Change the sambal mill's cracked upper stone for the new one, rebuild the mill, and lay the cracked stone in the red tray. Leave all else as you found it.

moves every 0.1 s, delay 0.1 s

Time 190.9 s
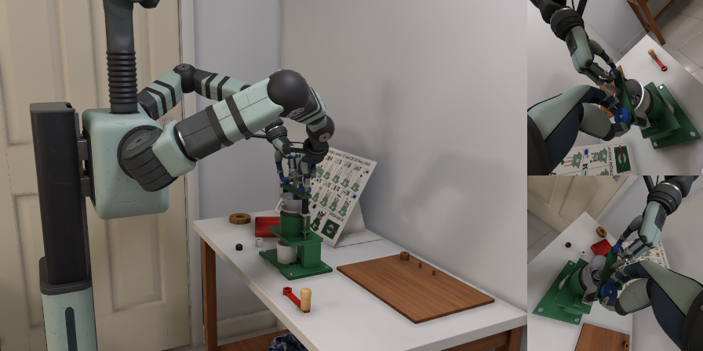C514 R527591583500600499499501600021t514523604i521556605m505558605r492535547e508521497 L515592610500600500440501580022t512478604i520443605m505444605r491464547e436523653

R501499499500554500500e495489513 L498500499501552501500
R501499499499554499500 L498500499501552501500
R501500499499552499500 L499500499501551501500
R501499499499544499500 L498499500501542500500
R501499498499531499500t499510497i499495498m500495498 L498499500501529500500t502491498i499506499m500506498
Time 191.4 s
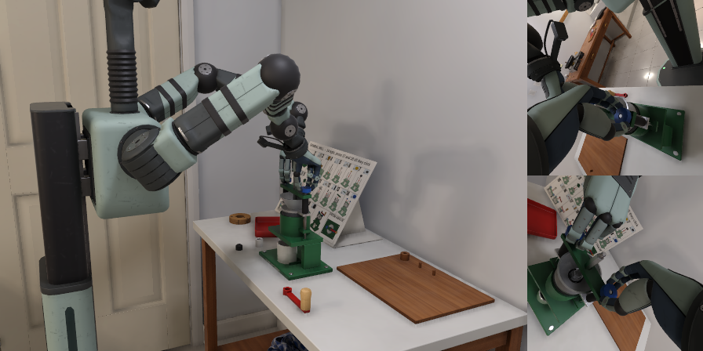C514 R527591584499600500580500559021t514522604i520555605m505557605r491536547e504514505 L515592610500600500528500596022t512478604i520443605m505444605r491464547e454521636

R501499498499507499500t500504499i500498499m500498499 L498500500501506500500t501497499i500502499m500502499
R501499497499484500500t500501500i500501500m500501500 L498500500500483500500t500501500i500499500m500499500
R500499497500465500500t500501500e514514463 L498500499500464500500
R500500498500452500500t499500500i500501500m500502500 L499500499500452501500t501501500i500499500e471505542
R500500498500446500500i500501500m500502500 L499499499500448501500i500499500m500499500
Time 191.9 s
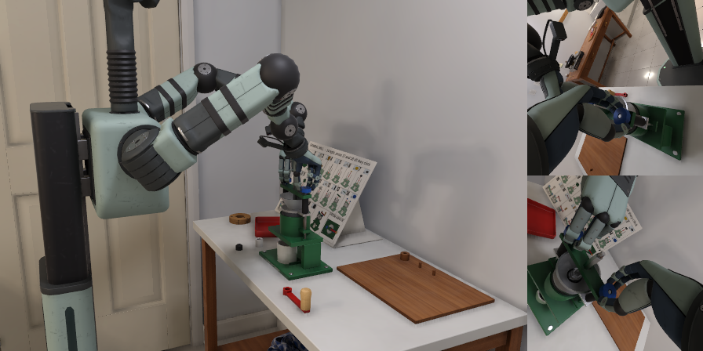C514 R528591584500600500570500572025t516520604i521557605m505558605r491536547e504514505 L515592610500600500511500599025t511480604i520442605m505442605r491464547e453521636

R500500499500444500500t498498500i500503500m500504500 L499499500500447500500t501502500i500497500m500497500
R498500499501444500500t498494500i499507500m500506500r500499503 L499498500500447499500t501506500i500494500m500493500r500501502
R498499499501445500500t499493500i499508500m500506500r501498505 L498498500500448499500t501507500i500494500m500493500r500502505
R499500499501445500500t499495500i499505500r501498505 L499499500500447499500t501505500r501502506e485500510
R499500499501446500500t499504500i500497500m500498500r500499506 L500499500500448500500t500497500i500503500m500503500r501501506
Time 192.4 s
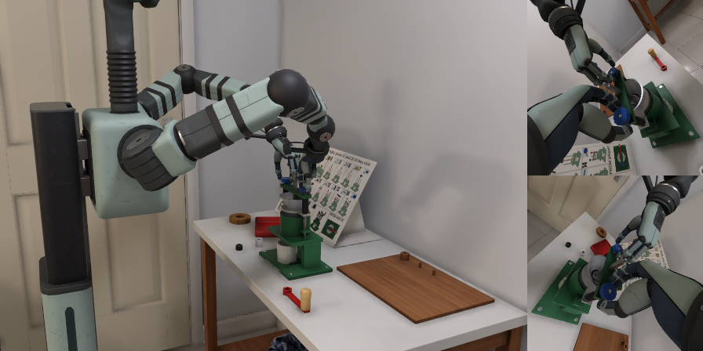C514 R528591583500600500478500597038t513515604i520566606m505565605r491534550e508521496 L515592610500600500425499566038t512486604i520436605m505435605r491466550e437523654

R500500499500447501500t499506500i500492500m500493500 L500499500499448500500t500494500i500505500m500506500
R499500499500447501500i500492500m500490500r500500503 L500499499500448499500i500505500
R498500499500446500500t500505500i500494500m500495500 L499499499500447499500t500496500i500505500m500505500e528482465
R498500498500448500500t500504500i500499500m501500500 L499498499500449499500t500497500i500505500m500505500
R499499497500457500500t500501499i500498499m500499499 L500499498500458500500t500497500i499500500
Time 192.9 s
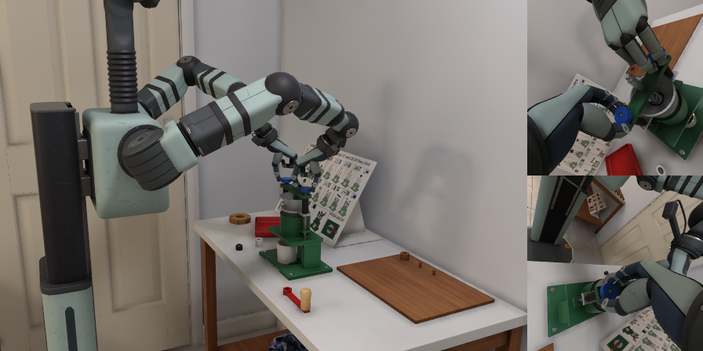C514 R528591584500600500407500536025t513521605i520559606m505558605r492533555e506523521 L515592610500600499403500477026t513480604i520441606m505441605r492466555e441516646

R499500497500470500500t501506498i499495498m500495498r500501499 L500499498501471500500t500497501
R499499497500494500500t501511497i499492498m500492497r500500497 L500499498501494500500t501497499i499503499m500502499e504492486
R498499498500517500500t501508498i499495499m500493498 L499499498500516500500t502491498i500507499m500504498r500500498
R499499499500537500500r500500498 L499500499500534500500t502488497i500508499m500506498
R499499500499549500500t501510498i500496499m500493498r500500498 L499500499500546500500t501491498i500506499m500504499r500500497
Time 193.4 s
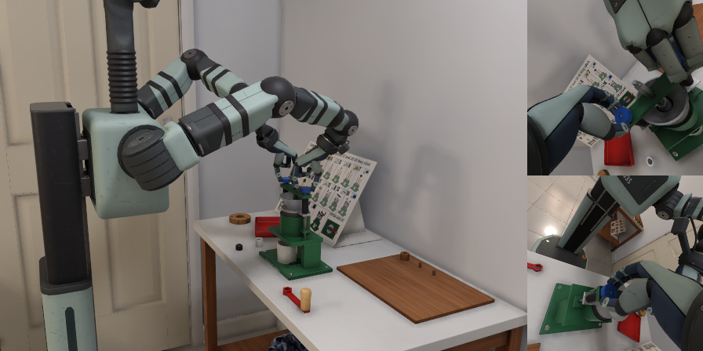C514 R528591583500600500402500520022t512522604i520556605m505558605r492534553e504526530 L515592610500600500407500462022t512479604i520443605m505445605r492466554e446511635

R499499499499553500500t501511497i500495499m500492498r500500498 L499500498500552500500t501491498i499506499m500505499
R499499499500554500500t501512497i499494499r500500498e512500445 L499500498500553501500t501490497i499507498m500505498r500500498
R500499499500555500500r500500498 L499500498500553500500t501489497i499508498m500506498r500500498
R500499498500554499500t500512497i499495499r500500498 L499500498500553500500t501491498i499507498m500505498r500500498
R500499499500554499500 L498500499500553500500t501489497i499507498m500505498r500500498e512511499
